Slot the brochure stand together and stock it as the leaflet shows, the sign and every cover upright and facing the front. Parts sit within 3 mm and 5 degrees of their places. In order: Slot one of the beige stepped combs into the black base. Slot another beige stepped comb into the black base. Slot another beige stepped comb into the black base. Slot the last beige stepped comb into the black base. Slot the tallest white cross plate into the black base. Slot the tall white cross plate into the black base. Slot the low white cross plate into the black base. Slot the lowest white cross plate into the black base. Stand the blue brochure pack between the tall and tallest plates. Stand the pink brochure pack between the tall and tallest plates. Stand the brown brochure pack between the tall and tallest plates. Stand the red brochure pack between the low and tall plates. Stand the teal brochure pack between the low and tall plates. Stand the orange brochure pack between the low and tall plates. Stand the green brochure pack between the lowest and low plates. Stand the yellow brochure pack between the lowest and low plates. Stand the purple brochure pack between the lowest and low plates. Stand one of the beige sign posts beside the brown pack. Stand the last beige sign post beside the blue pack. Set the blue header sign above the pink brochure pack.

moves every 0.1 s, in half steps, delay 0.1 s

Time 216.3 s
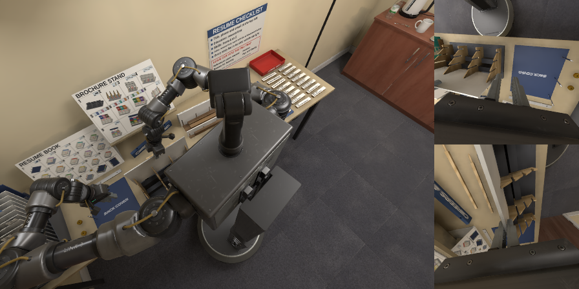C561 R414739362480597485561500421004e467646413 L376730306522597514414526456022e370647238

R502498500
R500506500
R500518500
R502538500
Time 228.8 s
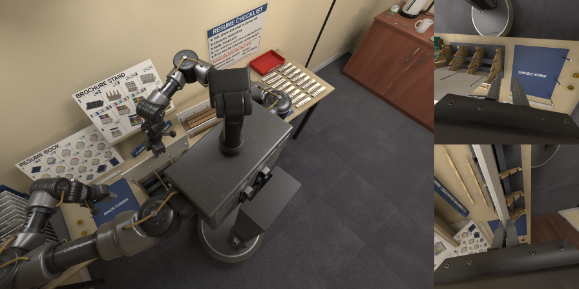C561 R420724355479596484561500421004e468639415 L376730306522597514414526456022e370646238

R502540500
R502516498
R502504500
hold
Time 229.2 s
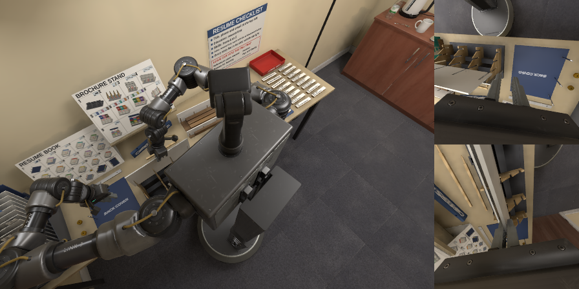C561 R420732355479596484561500421004e468646414 L376730306522597514414526456022e370646238

hold
hold
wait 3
R500502500
R500508500
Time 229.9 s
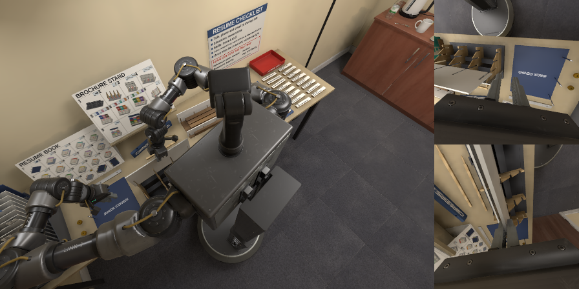C561 R420732355479596484561500421004e468646415 L376730306522597514414526456022e370647238

R500516500502500500500
R500524500
R500536500
R502546500
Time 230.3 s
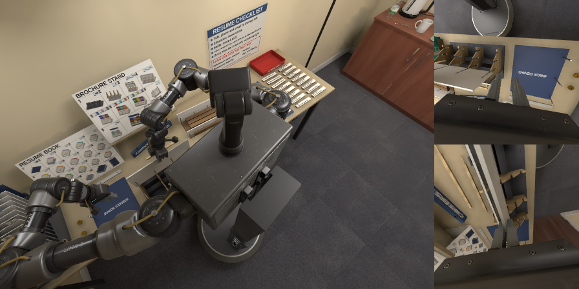C561 R420736355479597484561500421004e467649414 L376730306522597514414526456022e370646238

R502550500
R502548500e499532492
R500540500e500522494
R502530500
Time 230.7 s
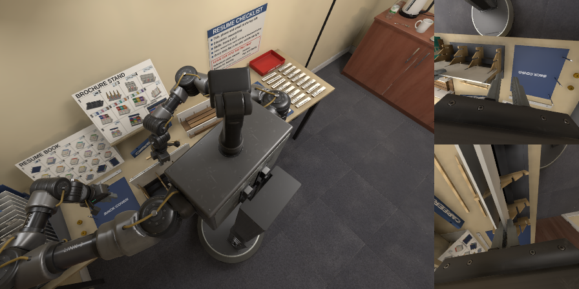C561 R420746355479597484561500421004e467657413 L376730306522597514414526456022e370646238

R500518500
R502512500
hold
hold
